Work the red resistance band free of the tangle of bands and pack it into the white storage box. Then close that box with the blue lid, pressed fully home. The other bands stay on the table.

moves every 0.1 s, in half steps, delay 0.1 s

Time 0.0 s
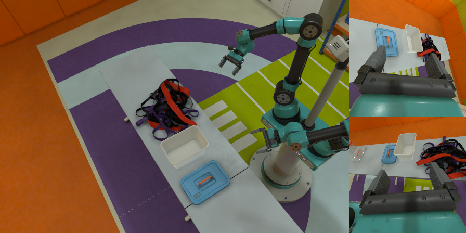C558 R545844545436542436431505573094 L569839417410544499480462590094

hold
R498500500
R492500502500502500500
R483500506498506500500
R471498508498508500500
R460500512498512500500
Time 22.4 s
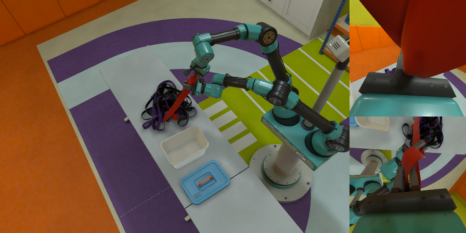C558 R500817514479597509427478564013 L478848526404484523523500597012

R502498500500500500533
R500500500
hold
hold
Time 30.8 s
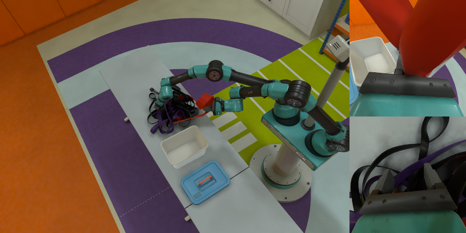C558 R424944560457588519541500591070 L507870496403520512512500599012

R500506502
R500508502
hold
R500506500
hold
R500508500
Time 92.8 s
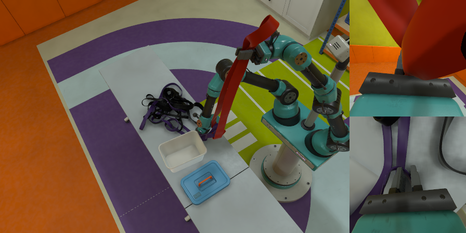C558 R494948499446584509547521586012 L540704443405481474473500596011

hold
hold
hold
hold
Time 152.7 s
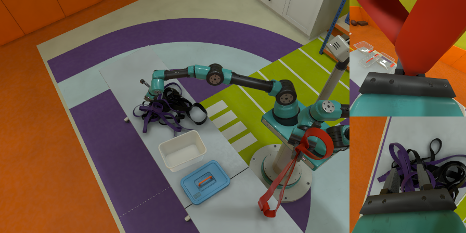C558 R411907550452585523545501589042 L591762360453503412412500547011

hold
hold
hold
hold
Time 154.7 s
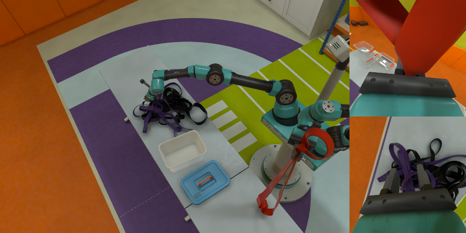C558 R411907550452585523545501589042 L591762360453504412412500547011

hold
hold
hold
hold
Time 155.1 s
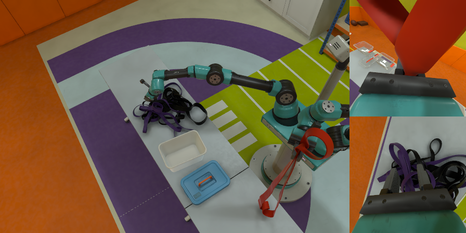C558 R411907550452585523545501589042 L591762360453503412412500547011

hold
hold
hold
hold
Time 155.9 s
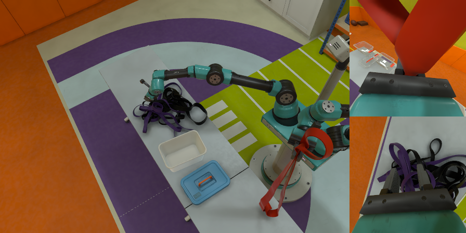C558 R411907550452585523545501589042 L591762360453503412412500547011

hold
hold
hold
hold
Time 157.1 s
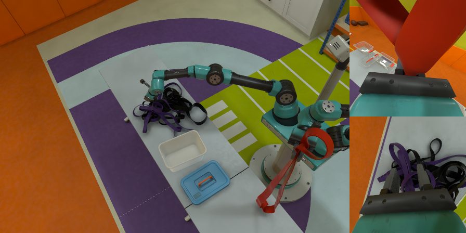C558 R411907550452585523545501589042 L591762360453504412412500547011

hold
hold
hold
hold
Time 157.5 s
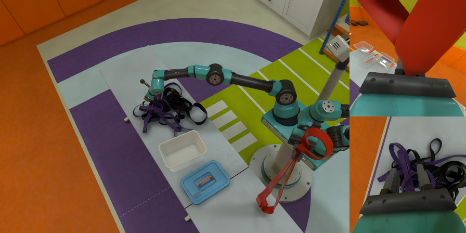C558 R411907550452585523545501589042 L591762360453504412412500547011

hold
hold
hold
hold
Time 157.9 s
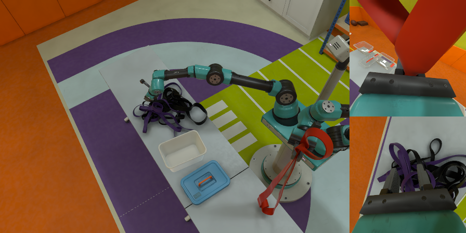C558 R411907550452585523545501589042 L591762360453504412412500547011

hold
hold
hold
hold
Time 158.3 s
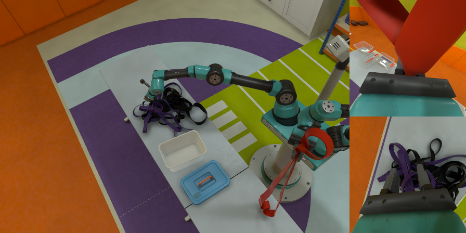C558 R411907550452585523545501589042 L591762360453504412412500547011

hold
hold
R494514489500496502540
R487532476503494505540
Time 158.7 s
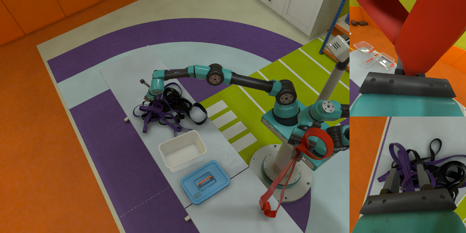C558 R411907550452585523545501589042 L591762360453503412412500547011

R483552467504492507540
R480560463504492507532
R484560473503494505500
R489552484
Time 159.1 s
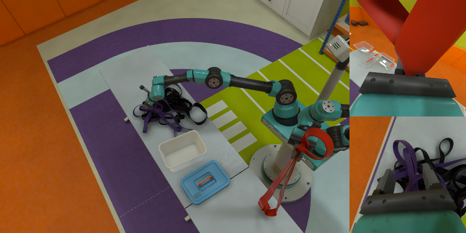C558 R408917543447582523540501592070 L591762360453504412412500547011

R493548493
R495552497
R496550501500500502500
R496548501
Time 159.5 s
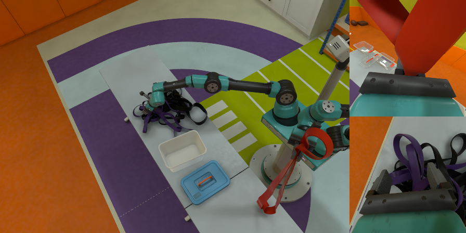C558 R406928541446581522539500592084 L591762360453503412412500547011

R496546501
R496540503
R500524500
hold
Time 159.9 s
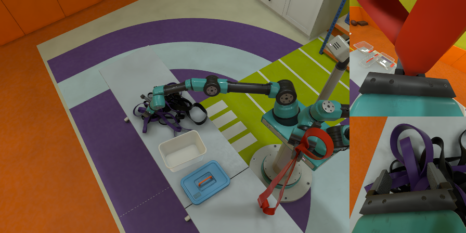C558 R405938541445581523539500592084 L591762360453504412412500547011

hold
hold
hold
hold
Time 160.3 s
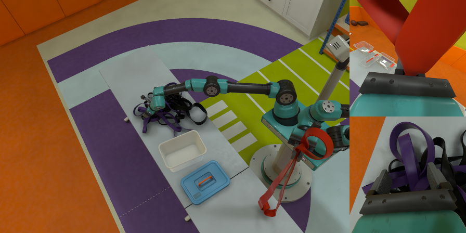C558 R405938541445581523539500592084 L591762360453503412412500547011

R498504500
hold
R500506500
hold
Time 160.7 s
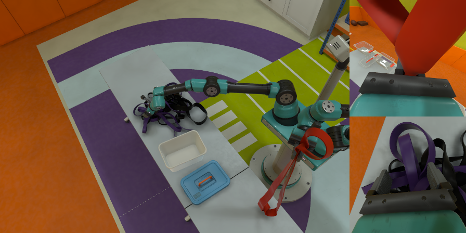C558 R405939542445581523539500592084 L591762360453503412412500547011

R500506500
hold
R500506500
R500506500
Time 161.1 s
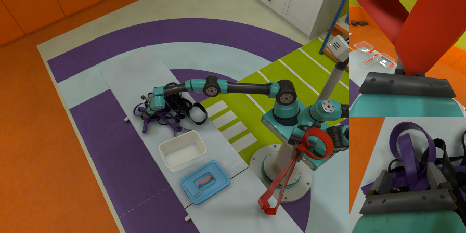C558 R405939542445581523539500592084 L591762360453504412412500547011

R500508500
hold
hold
hold
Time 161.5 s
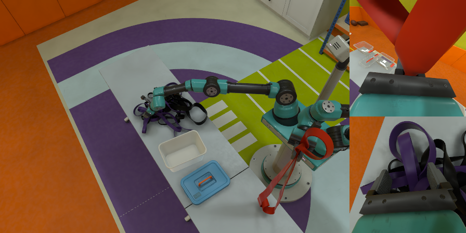C558 R405939542445581523539500592084 L591762360453504412412500547011

hold
hold
hold
hold
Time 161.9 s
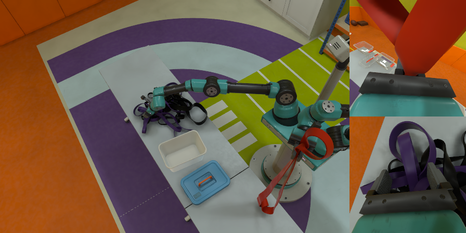C558 R405939542445581523539500592084 L591762360453504412412500547011

R500502500500500500460
R500502500500500500460
R500504498498500500460
R500504498498500500460
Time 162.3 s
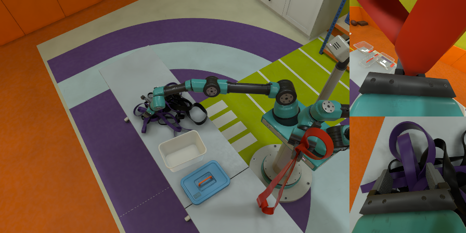C558 R405939542445581523539500592074 L591762360453504412412500547011

R500504500500500500460
R500504500500500500460
R502504498500500500460
R501502496500500500461
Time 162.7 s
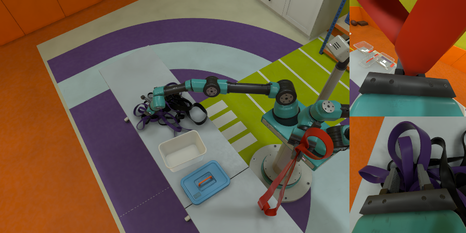C558 R405940542446581523539500592039 L591762360453503412412500547011

hold
hold
hold
hold
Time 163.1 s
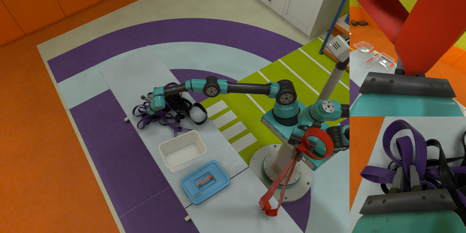C558 R405939542445581523539500592014 L591762360453503412412500547011

hold
hold
hold
hold
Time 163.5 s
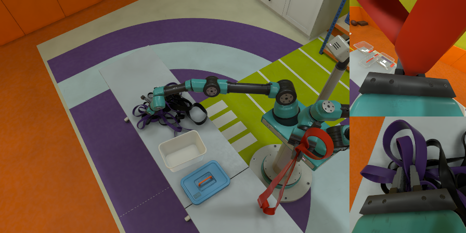C558 R405939542445581522538501592014 L591762360453504412412500547011

hold
hold
hold
hold
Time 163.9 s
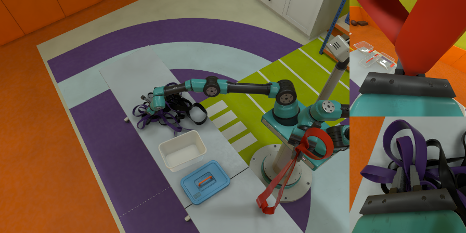C558 R405939542445581522538501592014 L591762360453504412412500547011

hold
hold
hold
R516502507500500498500
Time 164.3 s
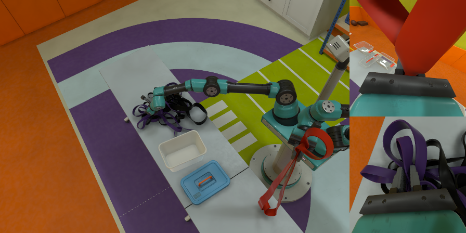C558 R405939542445581522538501592014 L591762360453503412412500547011

R531502514
R541502520499502496500
R546508523499502494500
R546508523498500492500
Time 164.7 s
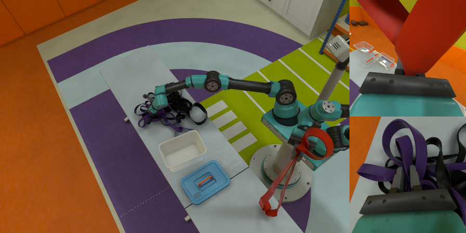C558 R410939544445581522538501592014 L591763360453504412412500547011

R546506523
R541506522
R537504519499500496500
R525504511501502494500
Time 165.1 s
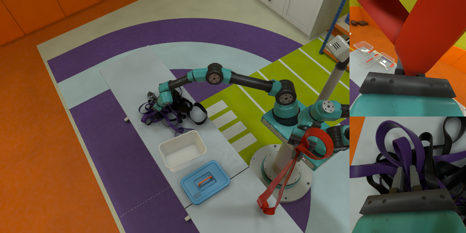C558 R419939549446582521538502593014 L591762360453503412412500547011

hold
hold
R505506503
hold
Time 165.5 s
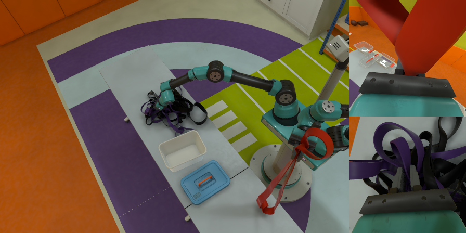C558 R421939550447582520538501592014 L591763360453504412412500547011

hold
hold
hold
hold
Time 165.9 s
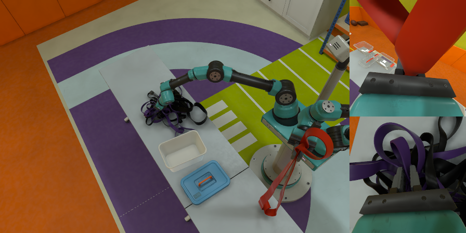C558 R421939550447582520538501592014 L591763360453504412412500547011

hold
hold
hold
hold
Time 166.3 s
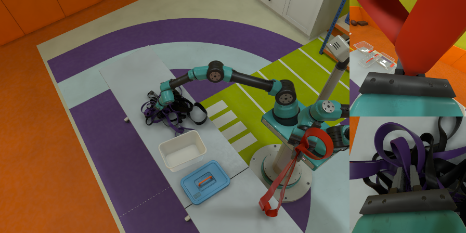C558 R421939550447582520538501592014 L591762360453503412412500547011

hold
hold
hold
hold
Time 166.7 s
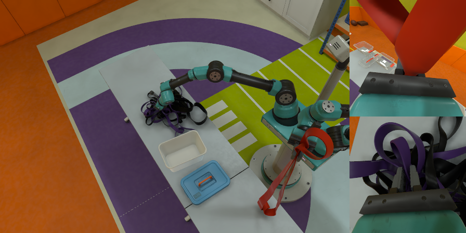C558 R421939550447582520538501592014 L591763360453504412412500547011

hold
hold
R500500500500500500500
hold
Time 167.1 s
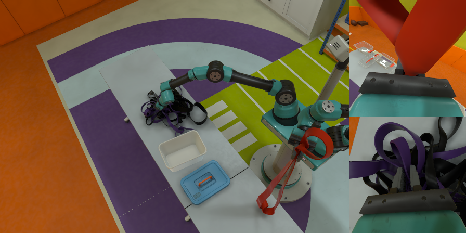C558 R421939550447582520538501592014 L591763360453504412412500547011

hold
hold
R505504503502500498530
hold
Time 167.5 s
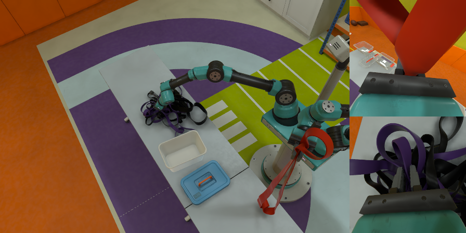C558 R421939550446582520538502593014 L591762360453504412412500547011

hold
R502502502
hold
hold
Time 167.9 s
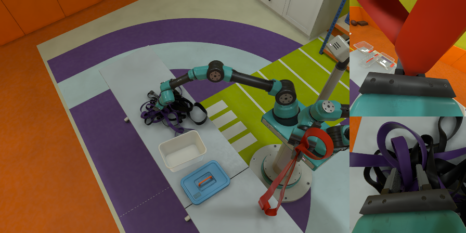C558 R421939550446582520538502593043 L591762360453504412412500547011

hold
hold
hold
hold
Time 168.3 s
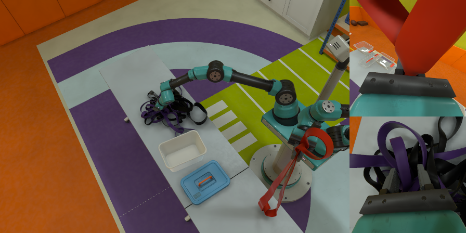C558 R421939550447582520538502593044 L591762360453503412412500547011

R504500501
R510484500501502496500
R516462501
R516442499502500498497
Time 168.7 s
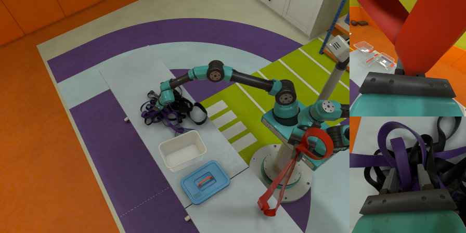C558 R422937550448583521539501592044 L591763360453503412412500547011

R516432497
R517428492
R521430492500498500514
R528438488502494498500
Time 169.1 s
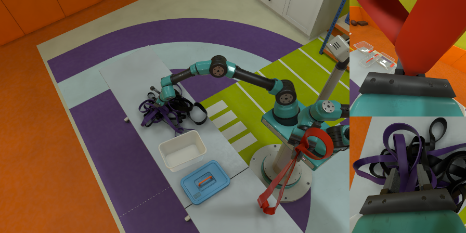C558 R426923549448583521539500592041 L591762360453504412412500547011

R542452485504490497500
R557468480507480496500
R570482475511472496500
R580494471511468496500
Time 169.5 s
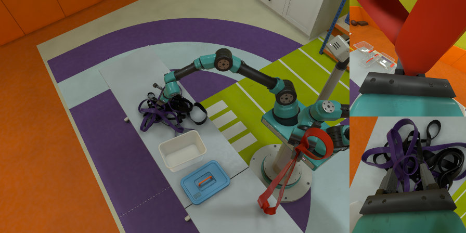C558 R435912546448583519530497595055 L591762360453504412412500547011

R583500468511466496500
R586500470513466495500
R585500468513466495500
R587500468511466494500
